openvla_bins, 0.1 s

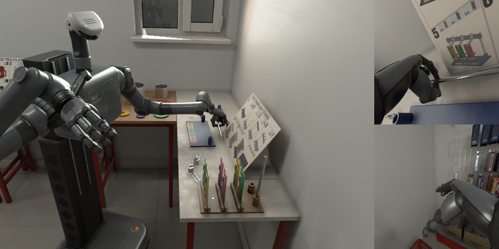R -192 25 647, 73 65 22, 21 9 -97, 96, tips 17 -13 122, 29 106 123, 6 107 125, -18 107 121. L 191 12 1572, 2 87 49, -90 22 -37, 0, tips 16 -35 107, 25 -55 109, 6 -45 63, -14 -43 56. Base. Camera 772, 3 -88 -47

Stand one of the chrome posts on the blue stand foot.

128 128 128 128 128 128 255 128 128 128 128 128 128 128 128 128 128 128 128 128 123 125 128 128 128 0 128 128 128 128 128 128 128 128 128 128 128 128 128 128 128
